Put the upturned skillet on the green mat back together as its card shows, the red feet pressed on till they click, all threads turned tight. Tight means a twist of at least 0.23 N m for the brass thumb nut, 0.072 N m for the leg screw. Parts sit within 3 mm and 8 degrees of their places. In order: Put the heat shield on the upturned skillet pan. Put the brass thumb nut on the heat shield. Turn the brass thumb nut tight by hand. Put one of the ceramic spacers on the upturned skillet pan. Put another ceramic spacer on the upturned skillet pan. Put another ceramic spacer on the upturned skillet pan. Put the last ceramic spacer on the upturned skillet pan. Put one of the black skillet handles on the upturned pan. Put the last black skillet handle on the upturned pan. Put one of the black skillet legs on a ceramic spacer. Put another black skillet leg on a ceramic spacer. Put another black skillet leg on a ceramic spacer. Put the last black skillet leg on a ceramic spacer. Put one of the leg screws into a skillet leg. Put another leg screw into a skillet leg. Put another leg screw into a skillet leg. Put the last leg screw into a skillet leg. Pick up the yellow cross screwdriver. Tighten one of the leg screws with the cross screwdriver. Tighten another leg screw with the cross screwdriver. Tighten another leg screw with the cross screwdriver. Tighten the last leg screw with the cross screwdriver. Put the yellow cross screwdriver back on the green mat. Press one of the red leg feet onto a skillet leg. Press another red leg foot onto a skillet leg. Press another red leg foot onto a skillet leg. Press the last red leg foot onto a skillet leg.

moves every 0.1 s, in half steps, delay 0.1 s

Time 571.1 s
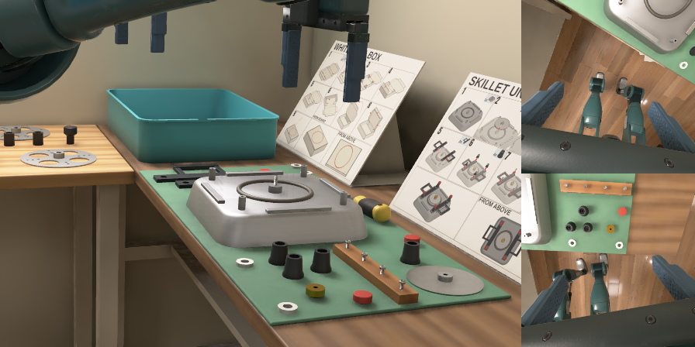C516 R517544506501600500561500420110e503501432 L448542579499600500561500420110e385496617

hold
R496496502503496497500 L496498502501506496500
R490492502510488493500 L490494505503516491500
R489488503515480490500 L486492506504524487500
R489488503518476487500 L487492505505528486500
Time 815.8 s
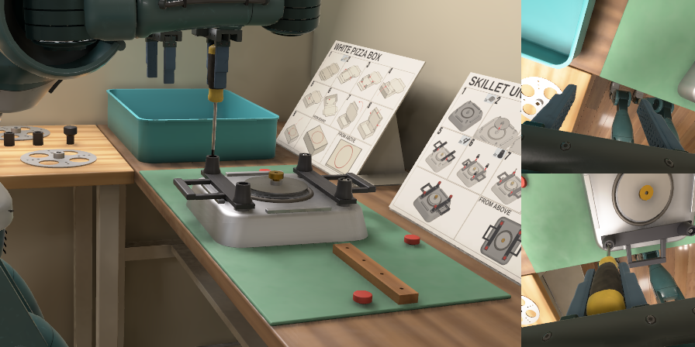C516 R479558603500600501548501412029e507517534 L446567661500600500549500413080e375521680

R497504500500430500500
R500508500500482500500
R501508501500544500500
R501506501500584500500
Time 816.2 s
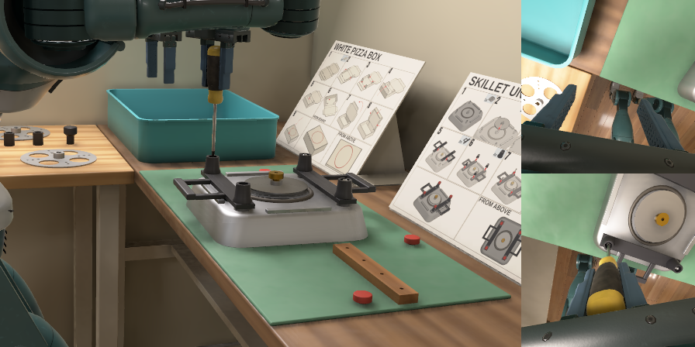C516 R479559603501600500576500435029e507517534 L446566661500600500549500413080e375521680

R500504500500566500500
R500504500501526501500
R500504500501506501500
hold
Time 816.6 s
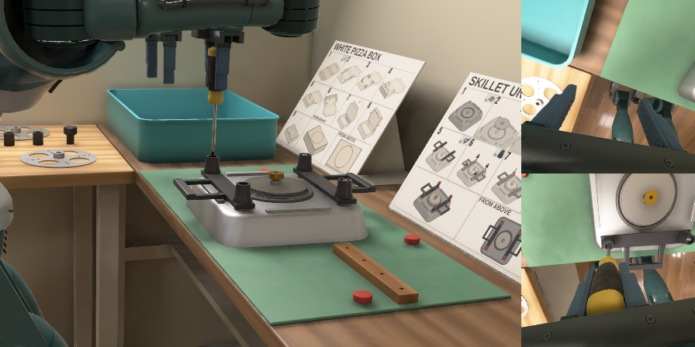C516 R479559603501600500548500412029e507517534 L446567661500600500549500413080e375521680

R500504500500508500500
R500504500500546500500
R500504500500586500500
R500504500501606501500
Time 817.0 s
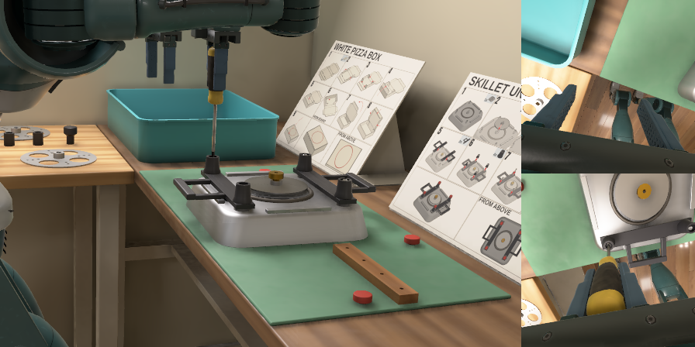C516 R479559603501600500527500404029e507517534 L446567661500600500549500413080e375521680

R500506500501612501500
R500504500501612501500
R500504500500610500500
R500504500500610500500
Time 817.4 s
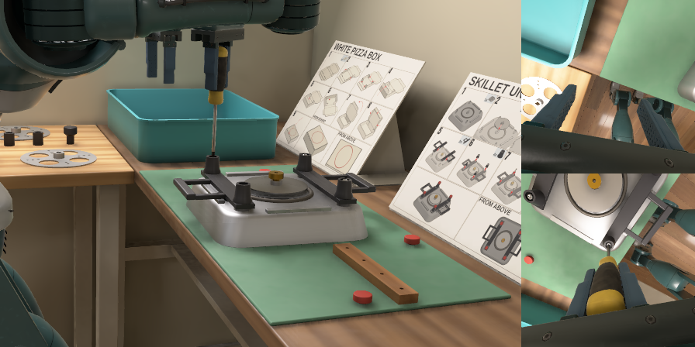C516 R479559603501600500449500414029e507516534 L446567661500600500549500413080e375521680

R500504500501612501500
R500504500501612501500
R500504500500612500500
R499504499501612499500
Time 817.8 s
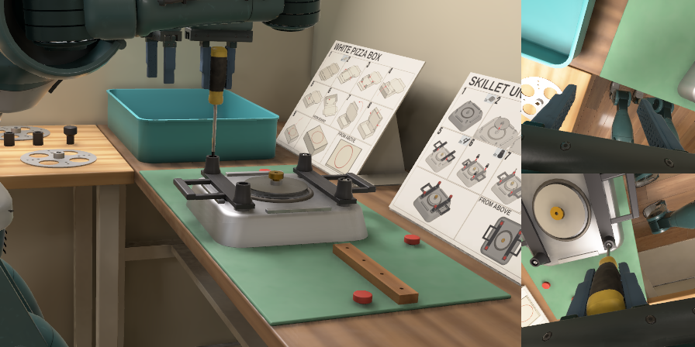C516 R479559603501600500403500478029e507515534 L446566661500600500549500413080e375521680

R499504499501612499500
R500504500501610501500
R500504500501612501500
R499504501500610500500
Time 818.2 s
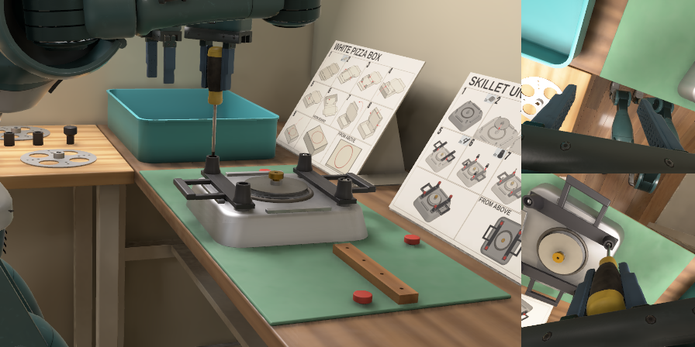C516 R479559603500600500417500556029e507514533 L446566661500600500549500413080e375521680

R499504501500610500500
R499504501500610500500
R499504501500610500500
R499504501500612500500
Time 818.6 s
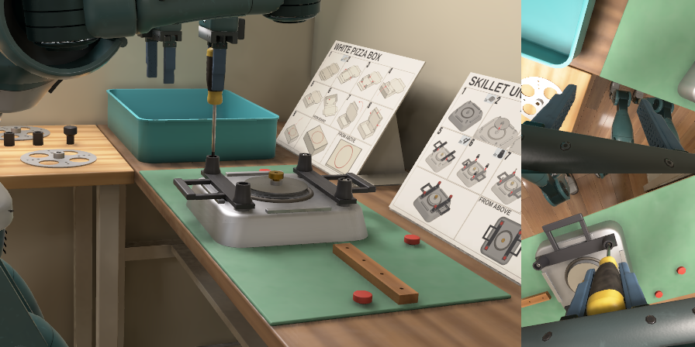C516 R478559603500600500483500598029e507512533 L446566661500600500549500413080e375521680

R499504501500612500500
R500504500500610500500
R500504500500604500500
R500496500500566500500
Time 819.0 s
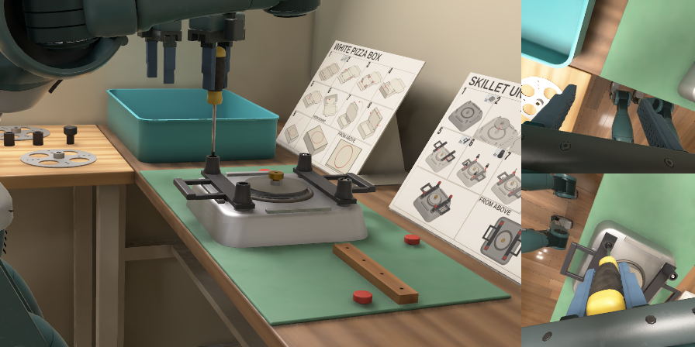C516 R478559603500600500560500580029e506510533 L446567661500600500549500413080e375521680

R500490500500518500500
R500490500500456500500
R500496500500406500500
R501500499500384500500
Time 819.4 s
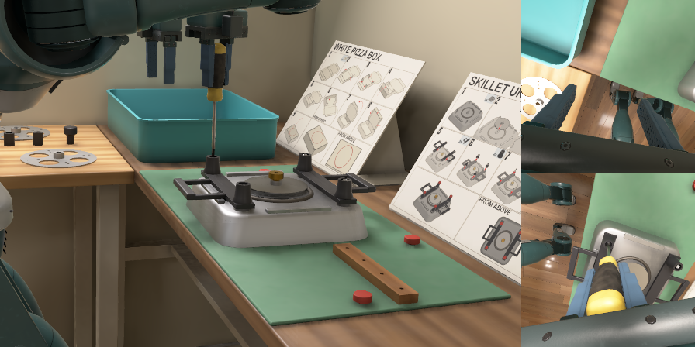C516 R478557603500600500555500583029e506509533 L446566661500600500549500413080e375521680

R501500499500382500500
R501500499500380500500
R500500500500380500500
R500500500500380500500
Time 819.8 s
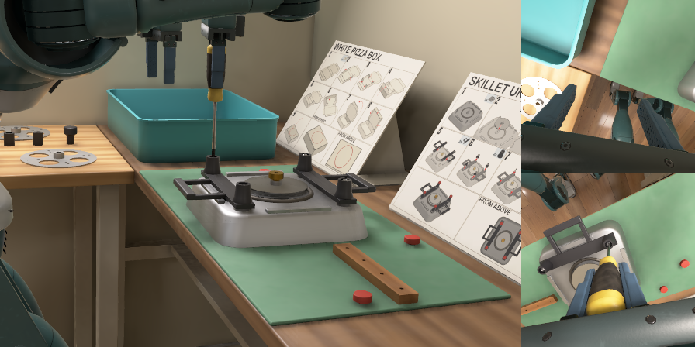C516 R478558603501600500471500596029e507512533 L446566661500600500549500413080e375521680

R501500499500380500500
R503500500500380500500
R501500501500380500500
R501500501500380500500
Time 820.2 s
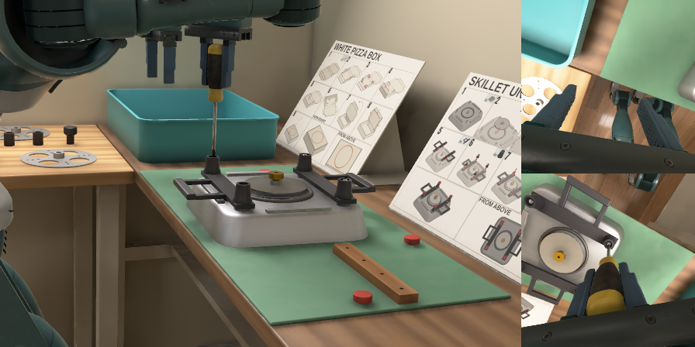C516 R479558603501600500407501537029e507513533 L446566661500600500549500413080e375521680

R500500500500380500500
R500500500500380500500
R501500501500382500500
R500500503500382500500
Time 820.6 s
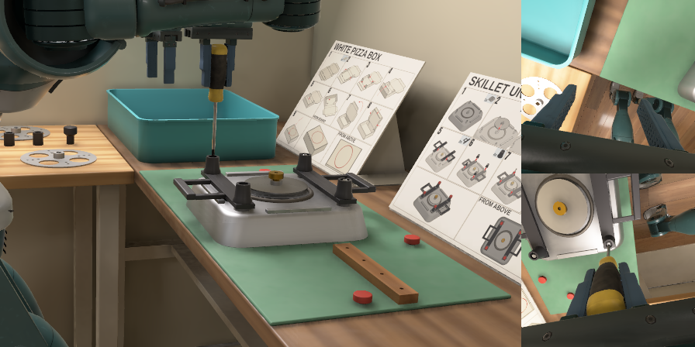C516 R479558603501600500413501451029e507515534 L446567661500600500549500413080e375521680

R499500501500380500500
R499500501500380500500
R499500501500380500500
R499500501500378500500
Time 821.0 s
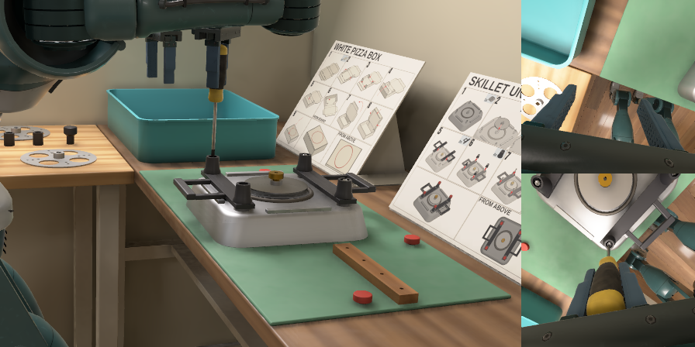C516 R479558603501600501483501401029e507516534 L446567661500600500549500413080e375521680

R500500500500380500500
R500500500499380499500
R500502500499388499500
R497508500500430500500
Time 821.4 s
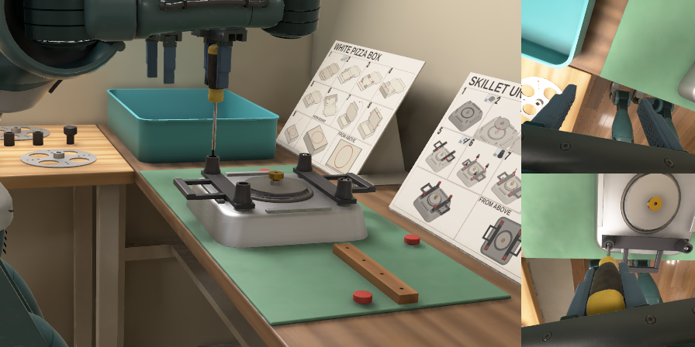C516 R479558603501600501566500425029e507517534 L446567661500600500549500413080e375521680

R499510499500482500500
R500508500500544500500
R501506501501586501500
R501506501501568501500
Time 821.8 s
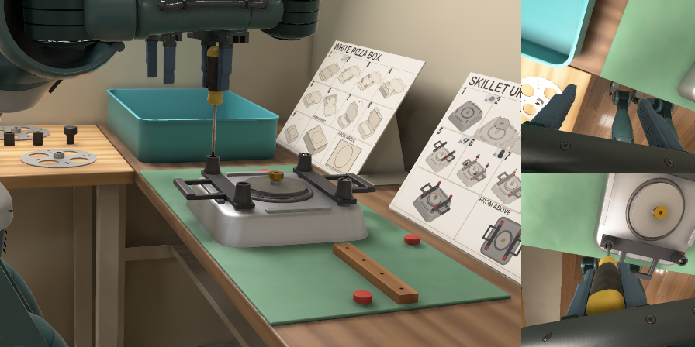C516 R479559603501600500564500423029e507518534 L446566661500600500549500413080e375521680

hold
hold
R499506501500502500500
hold
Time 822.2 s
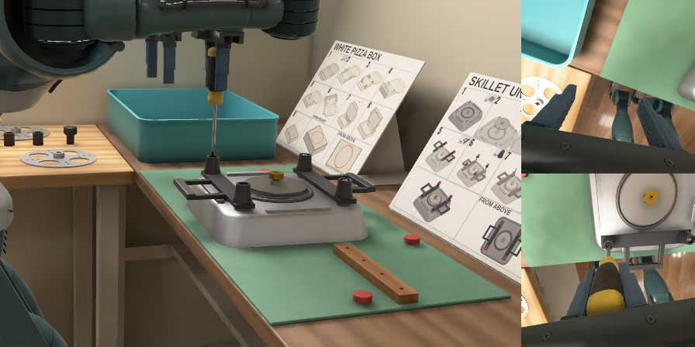C516 R479559603501600500548500412029e507518534 L446567661500600500549500413080e375521680

hold
R501506501501550501500
R501506501501598501500
R500506500501618501500
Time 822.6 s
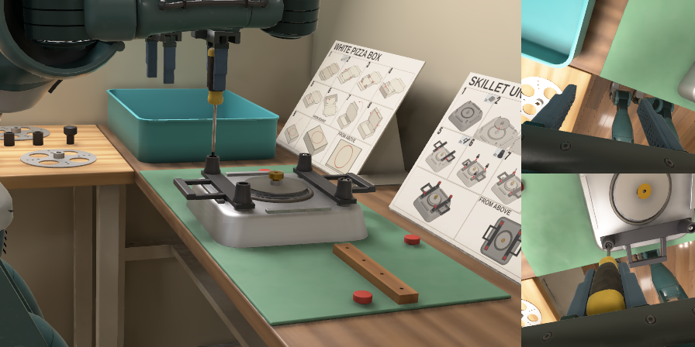C516 R479559603501600500525500403029e507518534 L446566661500600500549500413080e375521680

R500506500501620501500
R500506500501620501500
R500506500501622501500
R500508500501622501500
